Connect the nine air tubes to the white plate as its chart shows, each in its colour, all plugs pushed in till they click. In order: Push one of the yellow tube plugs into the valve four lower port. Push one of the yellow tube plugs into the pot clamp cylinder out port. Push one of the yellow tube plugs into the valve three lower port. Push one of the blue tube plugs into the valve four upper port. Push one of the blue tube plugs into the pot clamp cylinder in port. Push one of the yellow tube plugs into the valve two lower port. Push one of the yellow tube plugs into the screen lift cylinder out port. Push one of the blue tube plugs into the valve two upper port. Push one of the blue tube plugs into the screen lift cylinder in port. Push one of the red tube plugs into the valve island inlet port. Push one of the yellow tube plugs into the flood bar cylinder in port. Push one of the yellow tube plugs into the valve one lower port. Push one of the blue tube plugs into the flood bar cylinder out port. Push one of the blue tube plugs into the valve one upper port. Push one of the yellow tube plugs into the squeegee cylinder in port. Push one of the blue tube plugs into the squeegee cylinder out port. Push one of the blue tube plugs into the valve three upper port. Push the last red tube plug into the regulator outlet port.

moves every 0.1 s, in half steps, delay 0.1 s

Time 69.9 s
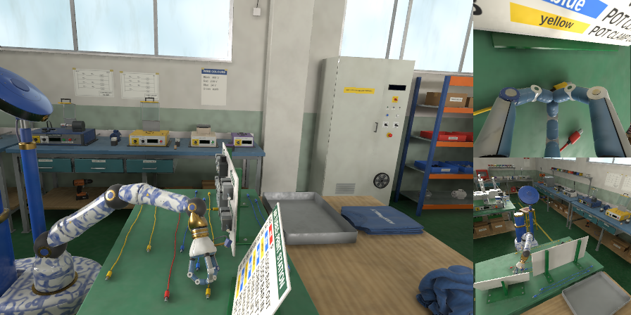C514 R481655455525583449441472425001t500493631i508504630m492505630e389606509

R471462612511446505500t500503502i499500503m501499503
R471462616509442505500
R471462616508442503500i498499502m502498502
R471464616508442499500i496497500m504497500
R475470596504454498500i495497499
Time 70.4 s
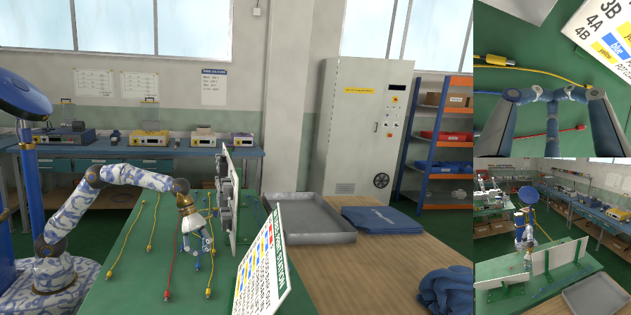C514 R474645485542587473486477404000t500494634i508505633m493505634e369588514

R487484548502476498500t500504497i497498497m504497497
Ri496498496
R502500498i497498497
R501500492498506500500
R502502462496520500500t500500498i499499499m501499498
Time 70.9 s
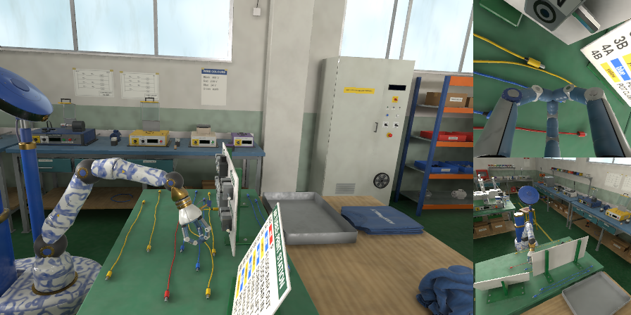C514 R472642495547586481501477403000t500494634i507504633m494505633e361583513

R508506429494536501500t500498498i500500499m499500498
R515512402492552499500t500490499i506504500m493504499
R524520391487562495500t500497499i501501500m498501500
R532530392485562492500t500493500i505503500m494503500
R535534403483554490500t500492500i508504500m492504500
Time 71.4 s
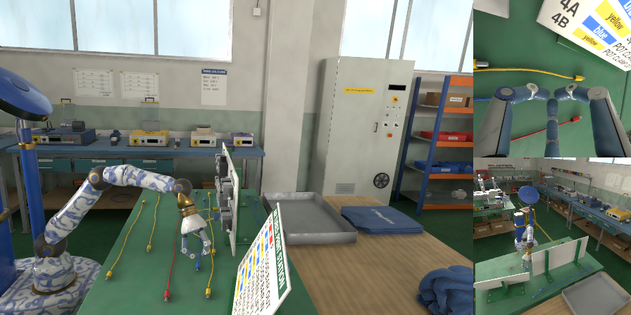C514 R476645472535583457461471412008t500488633i510506633m490507632e372590515

R531530424484542488500
R524522445487532489500
R516514466491520493500t500498500
R510508483495510495500
R503502494
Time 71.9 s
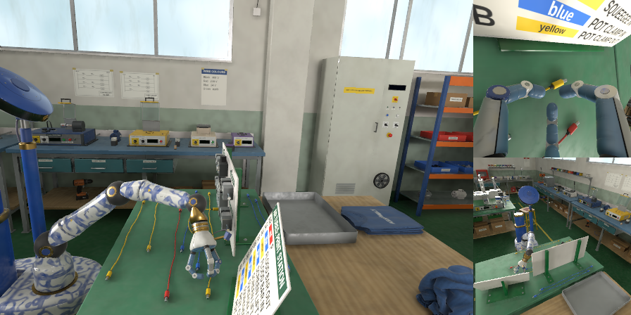C514 R482651455524576440435467432025t500479633i518510633m482510632e387605514

hold
hold
R507512489500496500500i499500500m501500500
R512524481500492500500t500501500
R512528481
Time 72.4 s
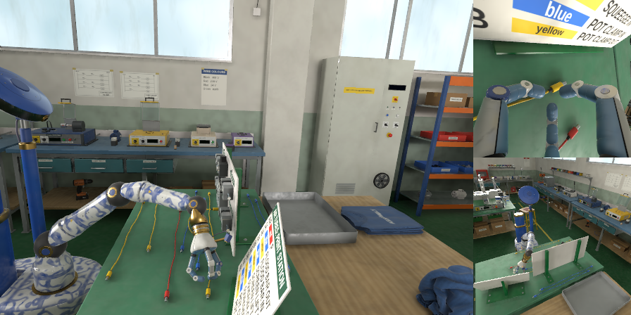C514 R483653454526575440435467431026t500479633i518510633m482511632e388605514

R505524487500496500500
R493516495
R483508496
R473506495t500499500
R463506494
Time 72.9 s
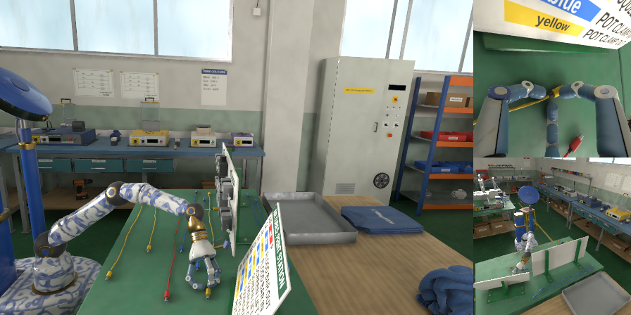C514 R482657451528575441437468429024t500481632i517510633m483511632e388605513

R451506494
R443506493t500499501m499499501
R441506493
R445508492
R465508494t500499501m498500501
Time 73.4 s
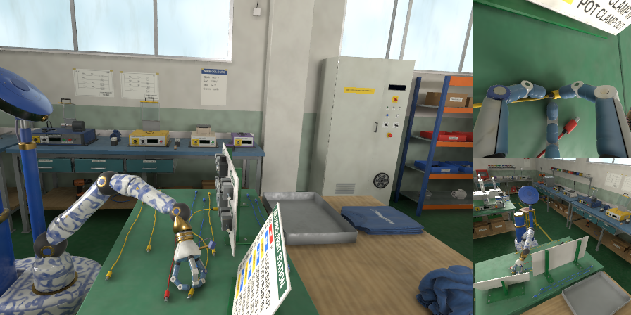C514 R469657450529575441437468429023t500480632i517510633m484510632e378595517

R486508498m497500501
hold
Rm496500501
hold
hold
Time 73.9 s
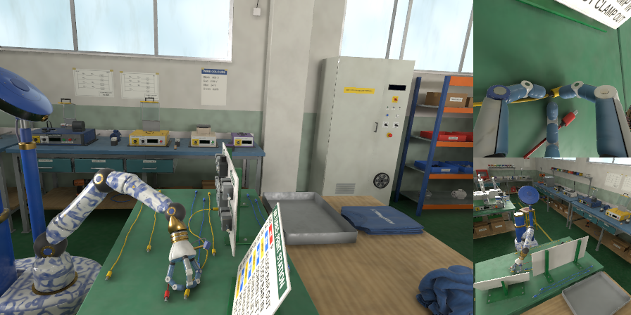C514 R466657449528576441437469429024t500480632i517510633m484510632e375593517

R498498498498502502500t500498501i501500500m495501502
R500484498500506504500
R502476502504518504500
R505480505508534501500t500500499m500500499
R507488507510544501500t500501499m502500499
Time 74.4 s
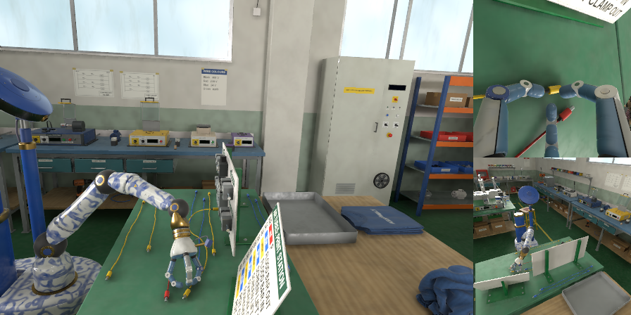C514 R466654449523577441433469433028t500478633i518510633m479511634e377594517

R507490507510548503500
R505492507508542503500
R503496506504532502500
R500496502500522502500
R502498500500512502500
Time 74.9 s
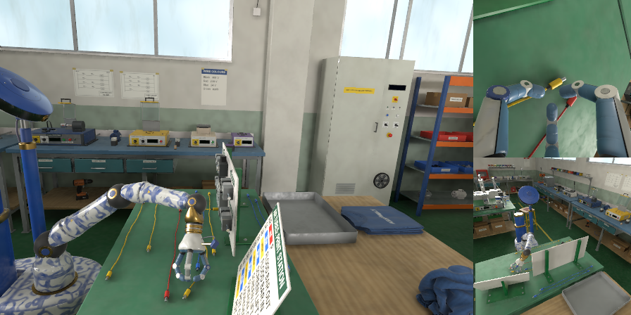C514 R467652452499582443412472461026t500479632i518510633m481511633e389607512

R502500500500506500500
R500498500500502500500
hold
hold
R500502498500502500500
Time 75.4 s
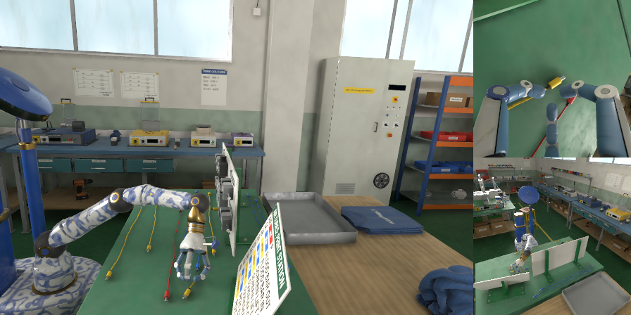C514 R467652452496582443411471465026t500479632i518510633m481511633e392610510

R503514490500514500500
R504528479500526500500
R502534480500524500500t500502499i497498498m504498498
R501530488500516500500t500501500i499500500m501499500
R500516496t500501499i497499498m503499498
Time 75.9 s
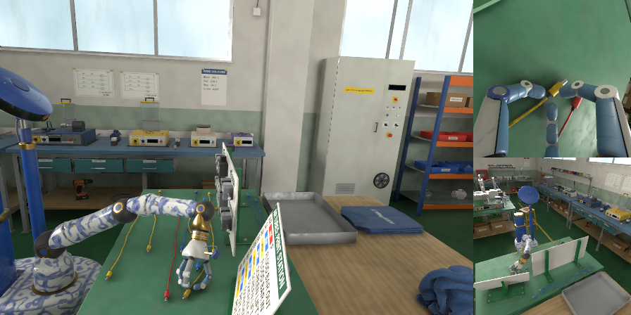C514 R467657448487582444407471479024t500480632i517510632m483510632e397618505

R500508498t500500501i501501501m500500501
Rm499500501
Rt500499502
Rt500502501i498499500m501499500
Rt500505500i496497500m503497500
Rt500505500
Rt500504500i496497500m503497500
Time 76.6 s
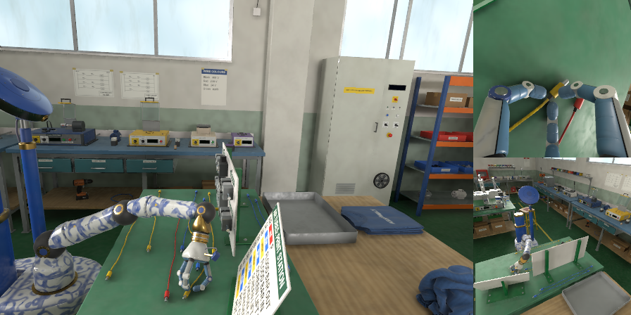C514 R467658448487582444406472480020t500482632i516509632m485510632e398620504

Rt500503501i496498500m503497501
Rt500503501i500501500m503497501
Rt500504500m504497500
Rt500505500i500501500m504497500
R500504498500500500500t500505500m500499500
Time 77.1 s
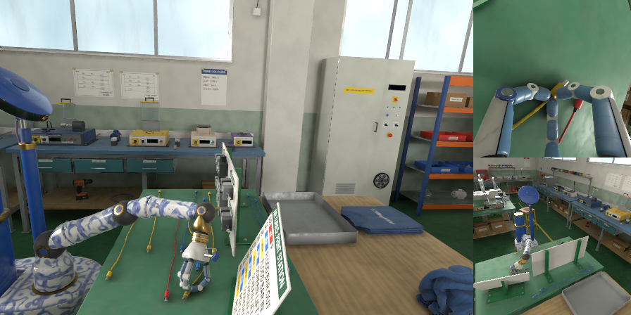C514 R467658448487582444406471481010t500489633i514508632m490506633e398620504

Rt500501499i498499499m502498498
Rt500504497i494496497m506496496
hold
hold
hold
